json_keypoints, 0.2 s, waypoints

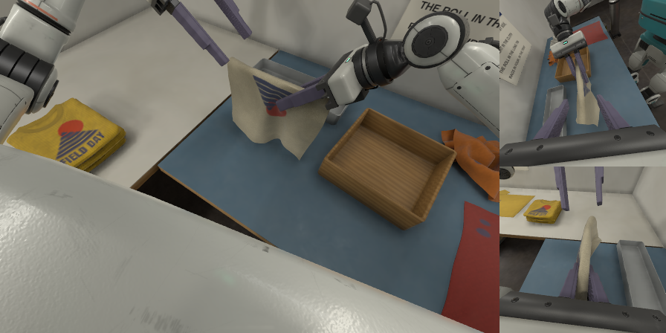R 518 95 169, 9 71 -70, 97 -22 -9, 20. L 529 221 262, 2 -69 -73, -95 21 -23, 69. Base. Head 22 58. Camera 134 26 509, 49 20 -85, 37 -93 0
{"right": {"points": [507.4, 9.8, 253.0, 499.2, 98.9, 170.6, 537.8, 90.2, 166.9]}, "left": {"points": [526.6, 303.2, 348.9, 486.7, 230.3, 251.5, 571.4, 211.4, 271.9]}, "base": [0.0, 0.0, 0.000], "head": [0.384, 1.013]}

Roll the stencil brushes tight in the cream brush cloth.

{"right": {"points": [490.8, 14.2, 242.8, 496.0, 99.8, 157.2, 529.2, 92.4, 158.5]}, "left": {"points": [534.7, 296.5, 346.2, 483.3, 228.6, 249.7, 573.6, 208.8, 260.5]}}
